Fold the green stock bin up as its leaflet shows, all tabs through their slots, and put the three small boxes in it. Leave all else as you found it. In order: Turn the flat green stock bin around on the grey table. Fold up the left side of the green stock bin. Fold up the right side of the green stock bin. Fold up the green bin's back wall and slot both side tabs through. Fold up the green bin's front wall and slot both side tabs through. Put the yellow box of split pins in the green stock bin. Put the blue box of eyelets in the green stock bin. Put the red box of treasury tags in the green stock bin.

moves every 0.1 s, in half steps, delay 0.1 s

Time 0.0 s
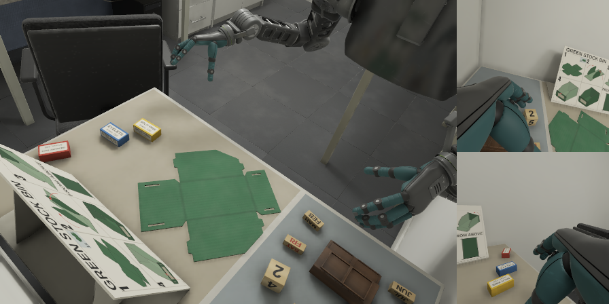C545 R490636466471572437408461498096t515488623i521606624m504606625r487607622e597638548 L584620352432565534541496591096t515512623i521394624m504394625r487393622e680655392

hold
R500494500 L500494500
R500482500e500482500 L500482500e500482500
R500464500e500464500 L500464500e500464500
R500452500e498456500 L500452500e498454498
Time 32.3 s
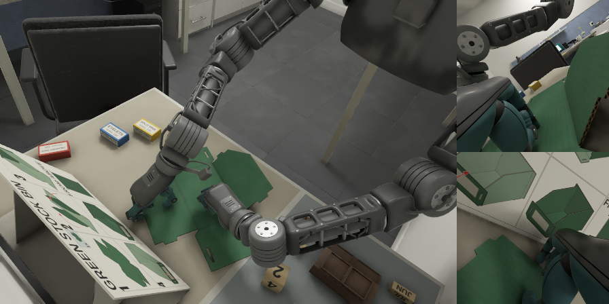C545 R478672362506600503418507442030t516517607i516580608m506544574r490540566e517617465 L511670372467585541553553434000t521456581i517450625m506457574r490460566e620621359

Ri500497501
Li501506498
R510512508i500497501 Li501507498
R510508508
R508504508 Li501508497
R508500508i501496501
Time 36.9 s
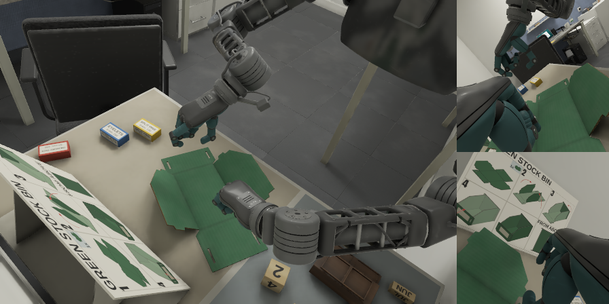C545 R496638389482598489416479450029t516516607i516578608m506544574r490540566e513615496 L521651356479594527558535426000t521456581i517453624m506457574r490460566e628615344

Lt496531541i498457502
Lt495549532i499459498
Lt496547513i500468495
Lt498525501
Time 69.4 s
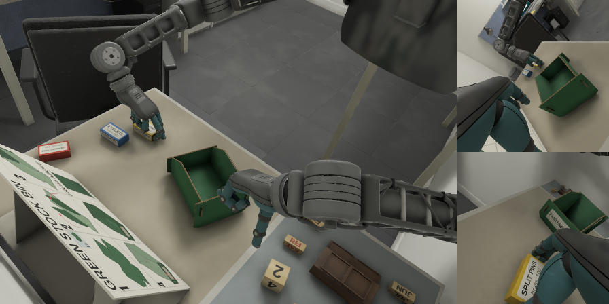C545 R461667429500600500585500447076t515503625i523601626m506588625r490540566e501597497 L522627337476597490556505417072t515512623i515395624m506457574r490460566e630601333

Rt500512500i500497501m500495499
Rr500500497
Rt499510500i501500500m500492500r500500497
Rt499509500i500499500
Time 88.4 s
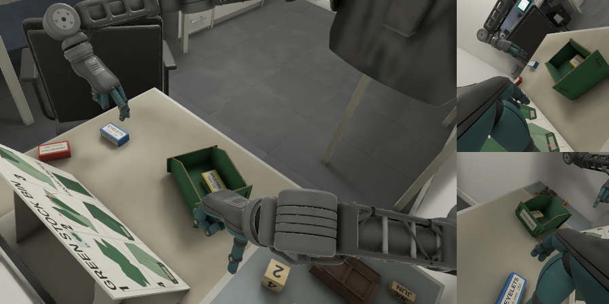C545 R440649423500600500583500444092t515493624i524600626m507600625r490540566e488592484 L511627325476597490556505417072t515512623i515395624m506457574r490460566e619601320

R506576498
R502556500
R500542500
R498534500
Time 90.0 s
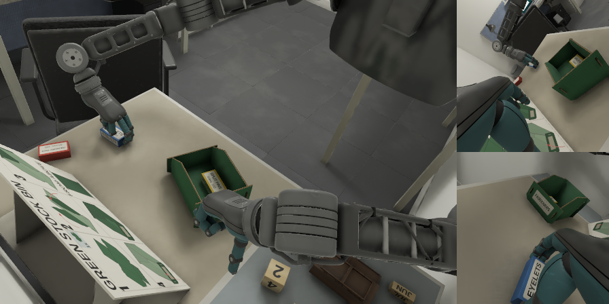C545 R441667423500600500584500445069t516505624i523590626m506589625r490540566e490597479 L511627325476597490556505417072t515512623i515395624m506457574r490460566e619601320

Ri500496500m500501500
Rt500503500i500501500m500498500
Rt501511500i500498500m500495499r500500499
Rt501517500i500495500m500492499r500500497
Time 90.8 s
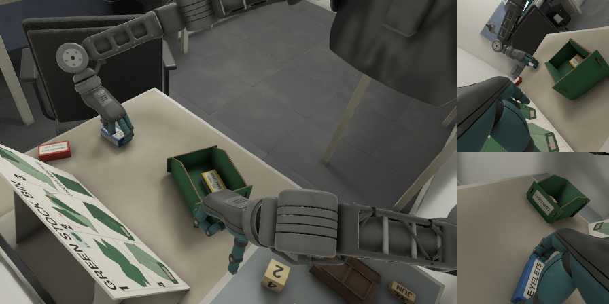C545 R441667423500600500584500445066t516508624i523589625m506589625r490540561e490597479 L511627325476597490556505417072t515512623i515395624m506457574r490460566e619601320

Rr500500497
hold
R500494500i500492500r500501497
R500470500
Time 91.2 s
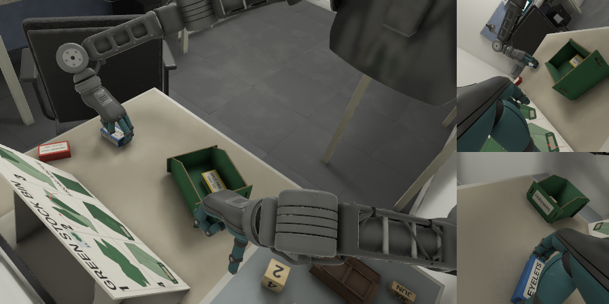C545 R441667423500600500584500445066t516508624i523589625m506589625r490541558e490597479 L512627325476597490556505417072t515512623i515395624m506457574r490460566e619601320

R498440500e491474524
R498414500r500501499
R500402500
R508400494
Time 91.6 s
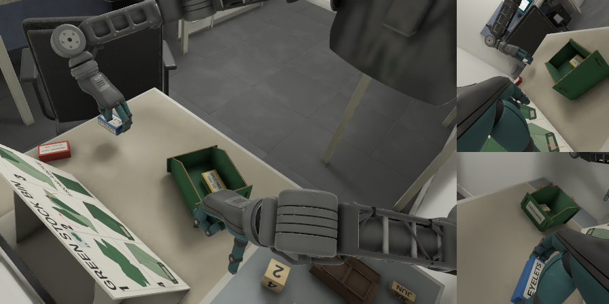C545 R441651423499600500584500445066t516508624i524589625m507589625r490542556e488591486 L511627325476597490556505417072t515512623i515395624m506457574r490460566e619601320

R518408486500502498500r500501499
R543438469500508498500
R569470452500516500500
R586492444500520500500e511498538
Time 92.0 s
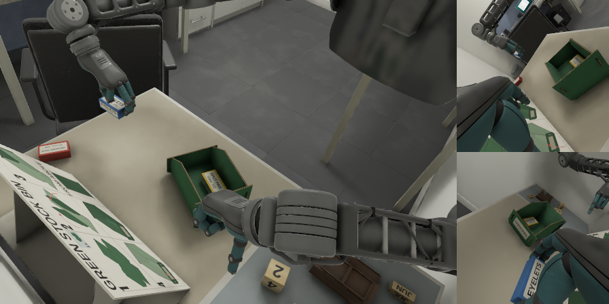C545 R449637417499600500580501440066t516508624i524589625m507589625r490543555e489588492 L511627325476597490556505417072t515512623i515395624m506457574r490460566e619601320

R588500442500522498500
R584502442500522498500
R584502442500520500500
R586502440498520500500
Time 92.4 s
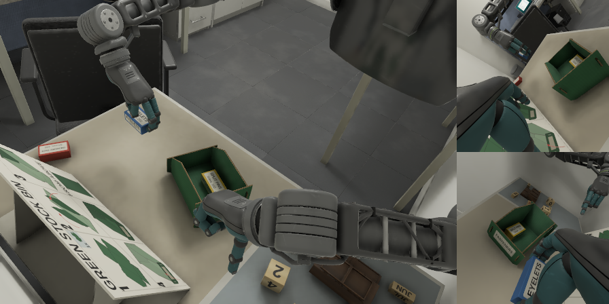C545 R468636404499600501570501428066t516508624i524589625m507589625r490543555e491589497 L511627325476597490556505417072t515512623i515395624m506457574r490460566e619601320

R586502440498520500500
R584502442500520498500
R584500442500520498500
R584500440498520500500e499514480
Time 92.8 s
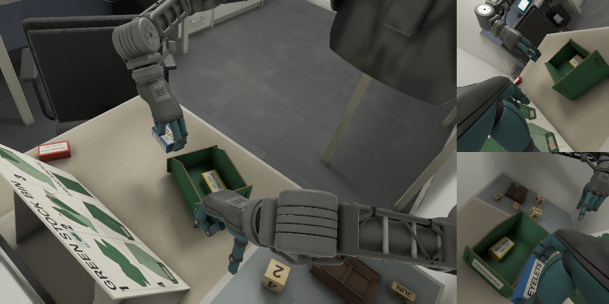C545 R486637392500600501558501419066t516508624i524589625m507589625r490543555e492592496 L511627325476597490556505417072t515512623i515395624m506457574r490460566e619601320

R584500442498518500500
R573500450500516500500
R559500460500514500500
R533500477
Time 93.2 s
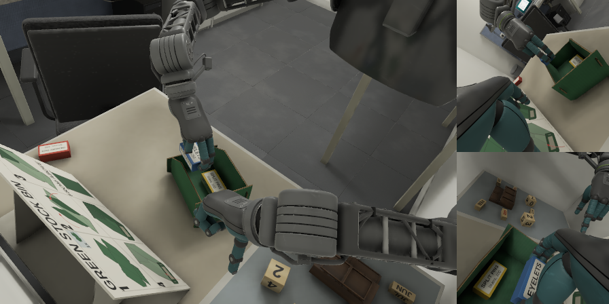C545 R502637381500600500548500412066t516508624i524589625m507589625r490543555e492596490 L512627324476597490556505417072t515512623i515395624m506457574r490460566e619601320

hold
R500500500
hold
R500504500
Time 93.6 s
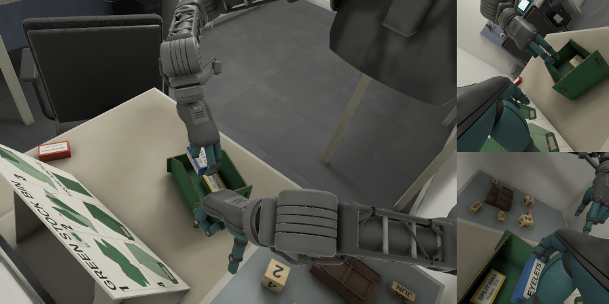C545 R504637380500600500547500412066t516508624i524589625m507589625r490543555e492597489 L511627325476597490556505417072t515512623i515395624m506457574r490460566e619601320

R500524500
R500548500
R502570500
R500580500
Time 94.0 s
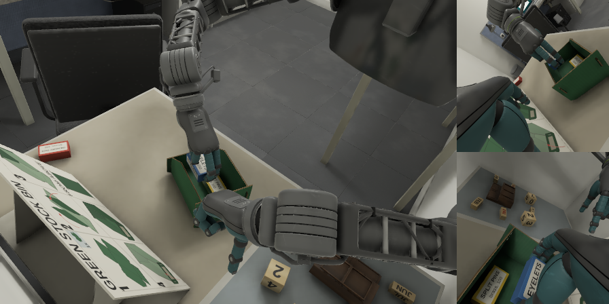C545 R504646380500600500547500412066t516508624i524589625m507589625r490543555e493600489 L511627325476597490556505417072t515512623i515395624m506457574r490460566e619601320

R500582500
R500576500
R500558500
R500540502
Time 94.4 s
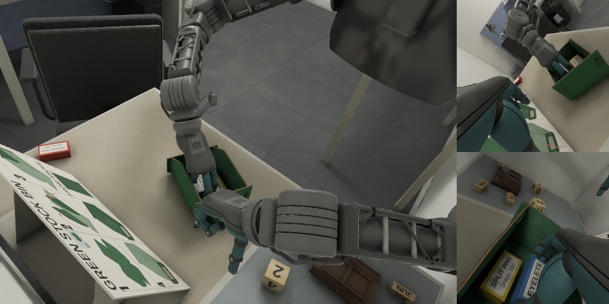C545 R504662380500600500547500412066t516508624i524589625m507589625r490543555e496605489 L512627325476597490556505417072t515512623i515395624m506457574r490460566e619601320

R498530500
R500526500
R502516500
hold
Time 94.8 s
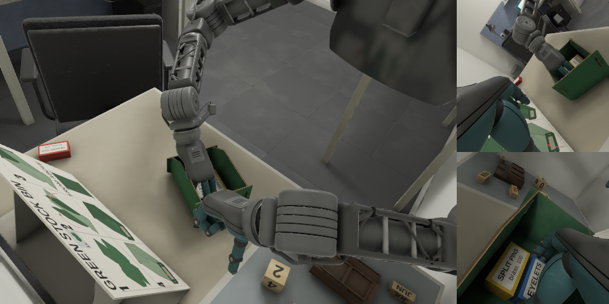C545 R504666379500600500547500412066t516507624i524588625m507588625r490543555e497606488 L511627325476597490556505417072t515512623i515395624m506457574r490460566e619601320

R500506502
hold
Rt501513500i499495501m499494500
Rt500504500i500498500m500498500
Rt500499500i500501500m500501500
Rt500497500i500503500m500503500
Rt500495500i500505500m500505500
Rt500490500i500508500m500509500r500498505
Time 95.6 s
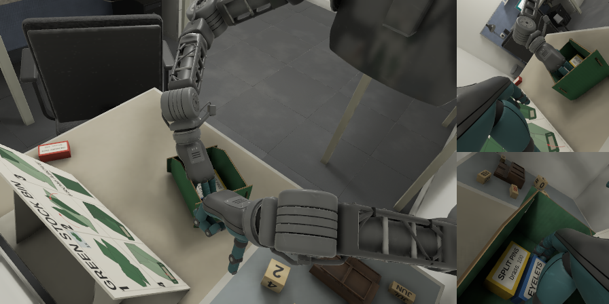C545 R504667380500600500547500412072t516504624i524591626m507591625r490543555e497607488 L511627324476597490556505417072t515512623i515395624m506457574r490460566e619601320

Rt499493500i500505500m500505500r500499505
Rr500499505
R500494500i500499500r500499506
R500468500
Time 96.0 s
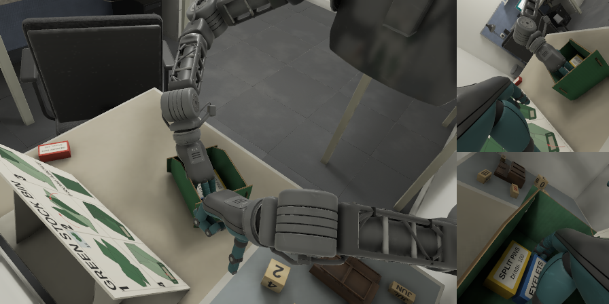C545 R504667380500600500547500412086t515496624i524598626m507597625r490541561e497606488 L511627324476597490556505417072t515512623i515395624m506457574r490460566e619601320

R500436500
R498412500r500500501
R498400498r500500501
R492404500
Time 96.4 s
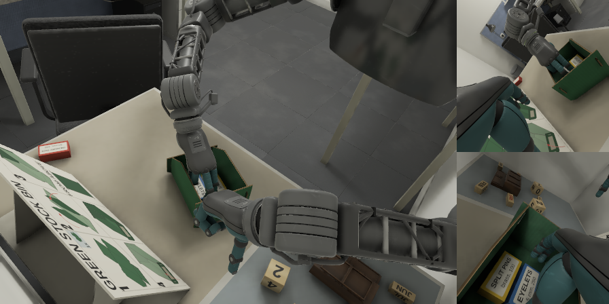C545 R504655380500600500547500412085t515496624i524597626m507597625r490540565e495603489 L511627325476597490556505417072t515512623i515395624m506457574r490460566e619601320

R484416504500504500500e482466504
R466444507500516498500e488468514
R448472511500528500500i500501500
R434492514500536500500
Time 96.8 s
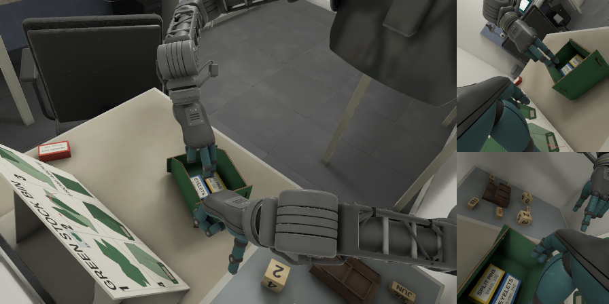C545 R498637381500600500540500408085t515496624i524597626m507597625r490540566e492595492 L511627325476597490556505417072t515512623i515395624m506457574r490460566e619601320

R426502516500538500500t500499500
R421504518500538500500
R421504518500538500500m500501500
R422504516500538500500
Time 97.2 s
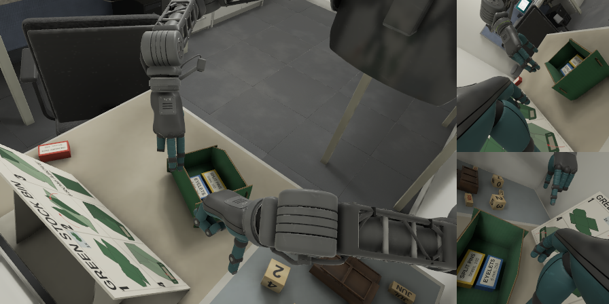C545 R482637384500600500513500401087t515495624i524598625m507597625r490540566e492592497 L511627325476597490556505417072t515512623i515395624m506457574r490460566e619601320

R424504516500536500500i500501500
R424502516500536502500
R422502516500538502500
R422504516500538502500
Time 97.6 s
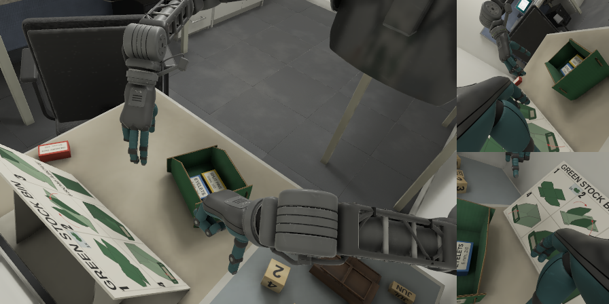C545 R466638388500600500485500401088t515495624i524599625m507598625r490540566e492590499 L511627325476597490556505417072t515512623i515395624m506457574r490460566e619601320

R422504516500536500500t500499500m500501500
R424502516502536500500
R424502516502538502500
R424504516500538502500
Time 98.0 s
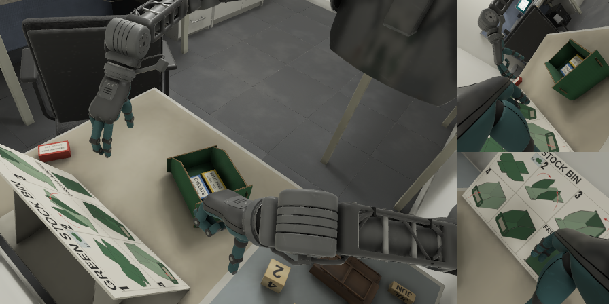C545 R449639391501600500459500409089t515494624i524599625m507599625r490540566e492591497 L511627325476597490556505417072t515512623i515395624m506457574r490460566e619601320

R421504518500538502500i500501500
R421502518500536502500
R424502516500536500500m500501500
R424504516500538500500
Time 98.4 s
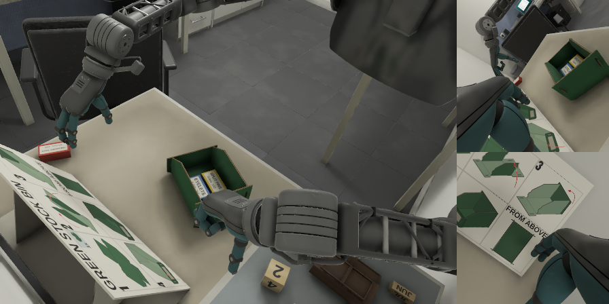C545 R432639395500600500435500424090t515494624i524600625m507599625r490540566e491592493 L511627325476597490556505417072t515512623i515395624m506457574r490460566e619601320

R424504516500538502500t500499500
R424504516500536502500
R424502516500536502500m500501500
R426502514502536502500
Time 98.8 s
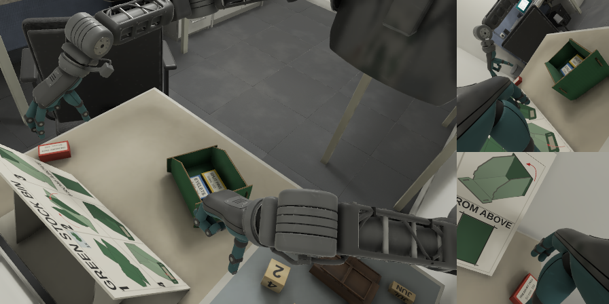C545 R415640398501600499417500444091t515493624i524600625m507600625r490540566e489593484 L511627325476597490556505417072t515512623i515395624m506457574r490460566e619601320

R434502514502532502500
R460502509500520500500
hold
hold
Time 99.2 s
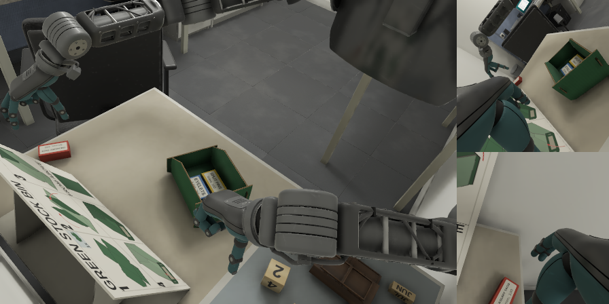C545 R404641401501600500408501461092t515493624i524600625m507600625r490540566e488593478 L511627324476597490556505417072t515512623i515395624m506457574r490460566e619601320

hold
R502530498e502504500
R504562498e506514496
R508586498
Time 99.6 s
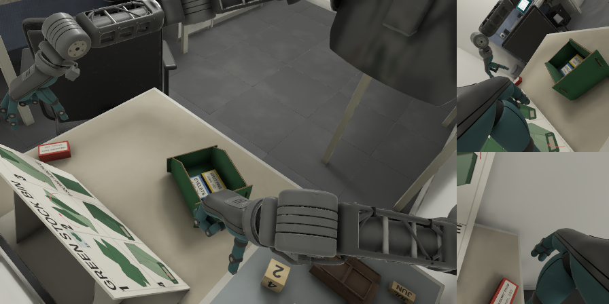C545 R404645401500600500408500461092t515493624i524600625m507600625r490540566e489595477 L511627325476597490556505417072t515512623i515395624m506457574r490460566e619601320

R508590496
R506578496
R502556498500500502500
R500544502
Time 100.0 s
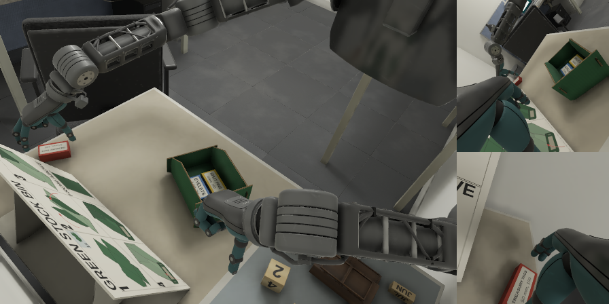C545 R406662400500600500408500461092t515493624i524600625m507600625r490540566e491600474 L512627324476597490556505417072t515512623i515395624m506457574r490460566e619601320

R500536500
R500520500
hold
hold
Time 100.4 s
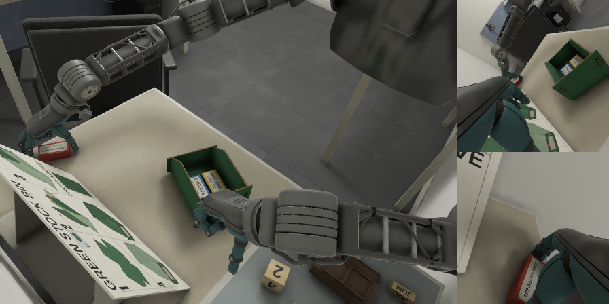C545 R406668400500600500408500461092t515493624i524600625m507600625r490540566e492602472 L512627324476597490556505417072t515512623i515395624m506457574r490460566e619601320

Rt500505500i500495500m500495500
hold
Rt500505500i500496500m500494500
Rt500505500i500496500m500495500
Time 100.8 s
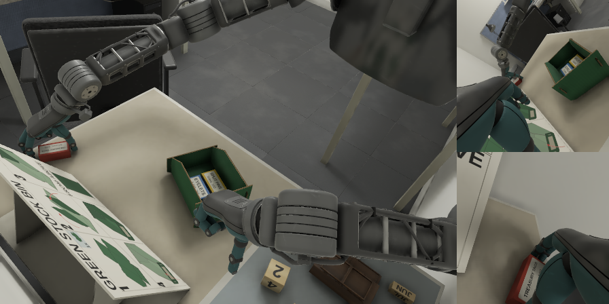C545 R406668400500600500408500461082t515498624i524595626m507596625r490540566e492602472 L511627325476597490556505417072t515512623i515395624m506457574r490460566e619601320

Rt500505500i500496500m500495500
Rt500505500i500496500m500495500
Rt500505500i500496500m500495500
Rt500505500i500496500m500495500
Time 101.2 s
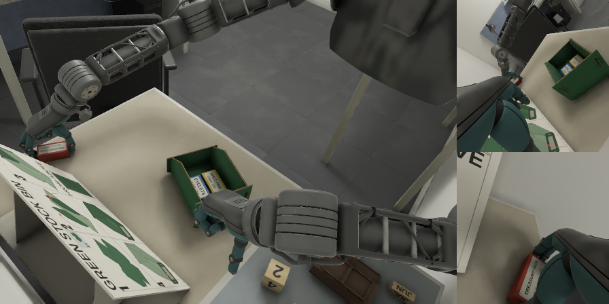C545 R406668400500600500408500461071t515504624i524590626m507590625r490540566e492602472 L511627325476597490556505417072t515512623i515395624m506457574r490460566e619601320

Rt500499500i500496500m499500500
Rt500503500i500499500m500499500
Rt500511500i500497500m500496500r500500498
Rt501518499i499494500m500492499r500500497
Ri499493500r500500497
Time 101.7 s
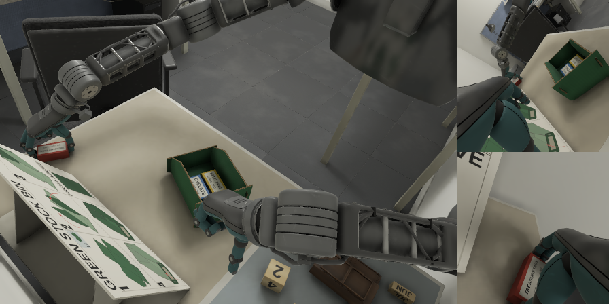C545 R406668400500600500408500461067t515506624i524588625m506588625r490540564e492602472 L511627325476597490556505417072t515512623i515395624m506457574r490460566e619601320

Rt501517499i499491500m500490499r500500497
Ri500490500r500500497
Rr500500497
Rr500500497
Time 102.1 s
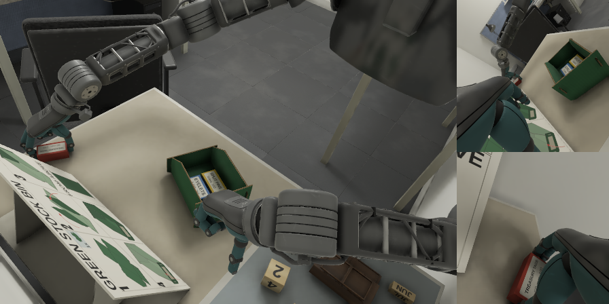C545 R406668400500600500408500461066t515506624i524588625m507588625r490540560e492602472 L511627325476597490556505417072t515512623i515395624m506457574r490460566e619601320

R500496500
R500468500i499491500r500501497
R498436500
R498410500
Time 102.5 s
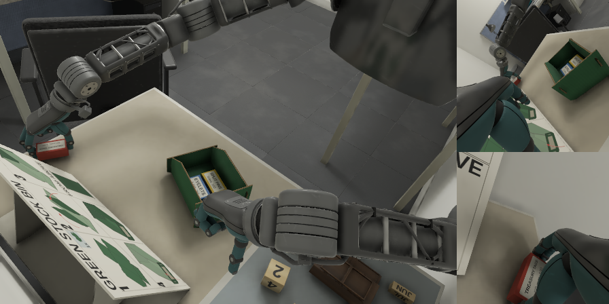C545 R406661400500600500408500461066t515506624i524588625m507588625r490541557e491600474 L512627324476597490556505417072t515512623i515395624m506457574r490460566e619601320

R500400500r500501499
R506400498e485466524
R514410496500498498500e487466524
R532438495500486498500
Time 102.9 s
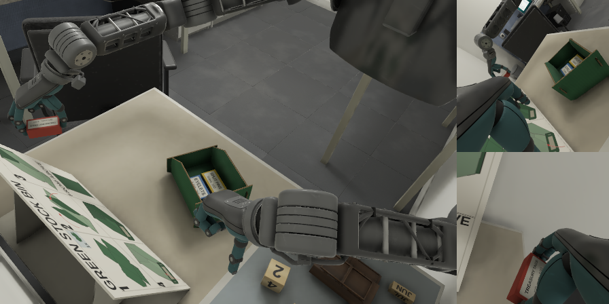C545 R407641400500600500408500461066t515506624i524588625m507588625r490542556e488593480 L511627324476597490556505417072t515512623i515395624m506457574r490460566e619601320

R552468491500472500500
R568490488500464500500
R576498486500462498500
R578500484500462498500
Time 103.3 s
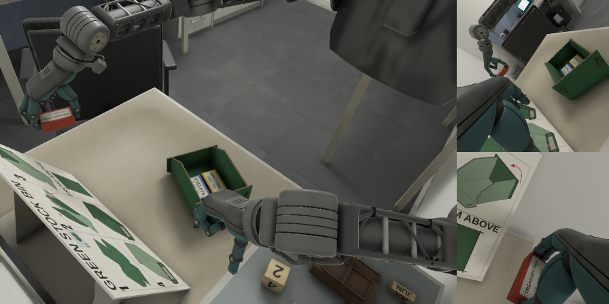C545 R420636397500600500420500440066t515506624i524588625m507588625r490542556e489592489 L512627325476597490556505417072t515512623i515395624m506457574r490460566e619601320

R578500484500462498500
R580502484500462498500
R580502486500464500500
R580502486500464500500
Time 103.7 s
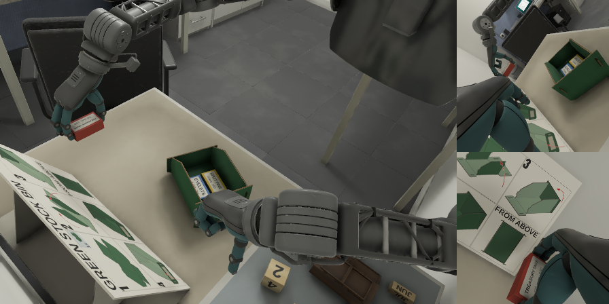C545 R438637394499600500439500420066t515506624i524588625m507588625r490542556e491591496 L511627325476597490556505417072t515512623i515395624m506457574r490460566e619601320

R578500486500462498500
R578500484500462498500
R578500484500462498500
R578500486500462498500
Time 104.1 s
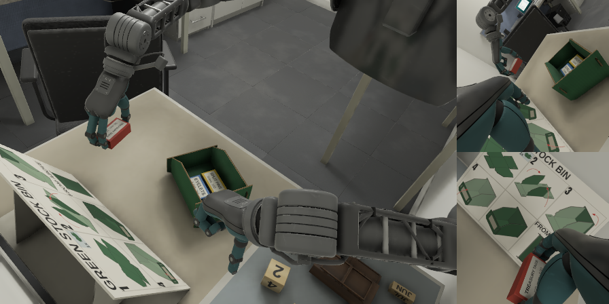C545 R455637391499600500464500407066t515506624i524588625m507588625r490542556e492590499 L511627325476597490556505417072t515512623i515395624m506457574r490460566e619601320

R578500486498462498500
R578500484498464498500
R578500484500464498500
R580500484500462500500
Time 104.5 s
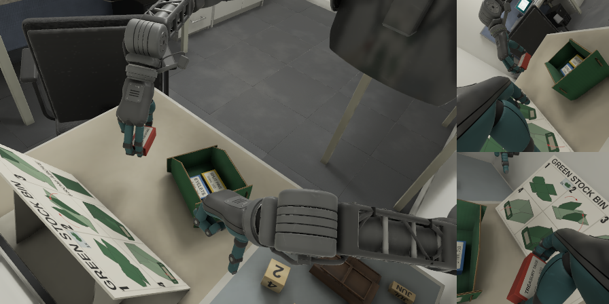C545 R472637388500600500491500400066t515506624i524588625m507588625r490542556e492590500 L511627325476597490556505417072t515512623i515395624m506457574r490460566e619601320

R580500486500462500500e498502492
R580502486500462498500
R578500484500462498500
R578500484500462498500
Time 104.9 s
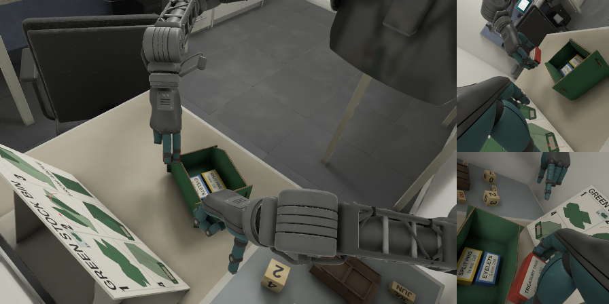C545 R489637385500600500520500402066t515506624i524588625m507588625r490542556e492592497 L511627325476597490556505417072t515512623i515395624m506457574r490460566e619601320

R578498486500464500500
R576500486500466500500
R568500488500468500500
R540500491500480498500
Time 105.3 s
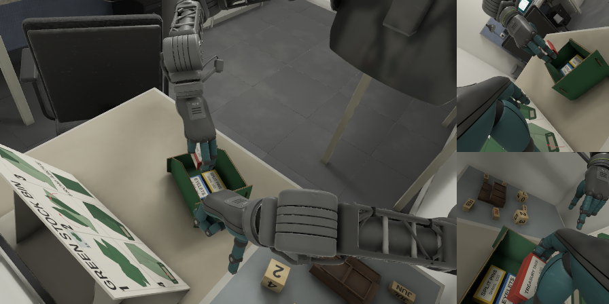C545 R505637382499600500544500410066t515506624i524588625m507588625r490542556e492596492 L512627325476597490556505417072t515512623i515395624m506457574r490460566e619601320

hold
hold
R500500502500500500500
R500504500
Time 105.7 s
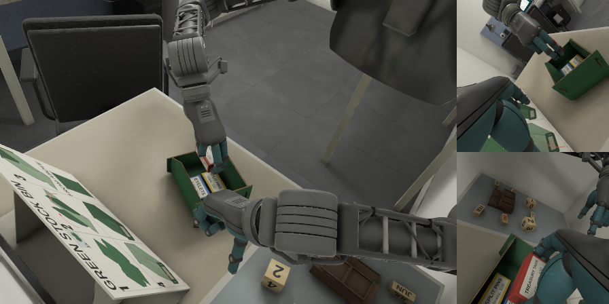C545 R507637381500600500547500412066t515506624i524588625m507588625r490542556e492596491 L511627325476597490556505417072t515512623i515395624m506457574r490460566e619601320

R500520500
R498538500
R500558500
R500568500
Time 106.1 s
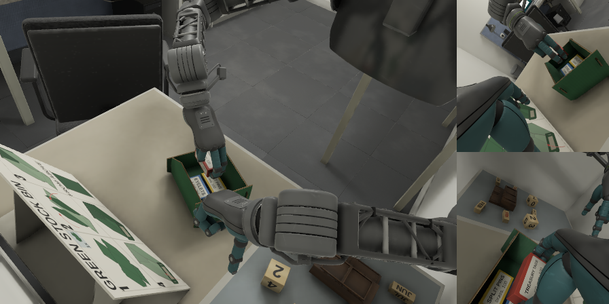C545 R507644381500600500547500412066t515506624i524588625m507588625r490542556e494599491 L511627325476597490556505417072t515512623i515395624m506457574r490460566e619601320

R500564500
R500554500
R500540500
R500528500
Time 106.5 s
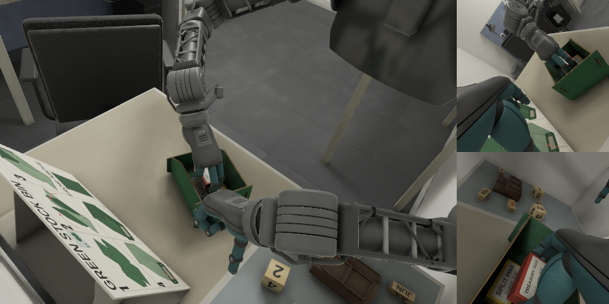C545 R507656381500600500547500412066t515506624i524588625m507588625r490542556e496603491 L511627325476597490556505417072t515512623i515395624m506457574r490460566e619601320

R500524500
R500522500
R500512500
R500504500
